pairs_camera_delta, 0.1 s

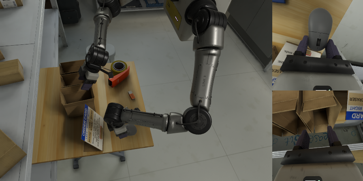R -254 -38 972, -51 64 58, 34 77 -55, 55. L -73 192 961, 11 55 83, 33 77 -55, 54. Base. Camera 1079, 7 -60 -80

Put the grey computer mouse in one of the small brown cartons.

R: position x=+36 y=-36 z=+25 rotation rx=+2.9 ry=+1.7 rz=-4.8 grip=-13 | L: position x=-16 y=-43 z=-26 rotation rx=-4.1 ry=-10.8 rz=+8.3 grip=-10 | base forward=+0 left=+0 turn_left=+0.0
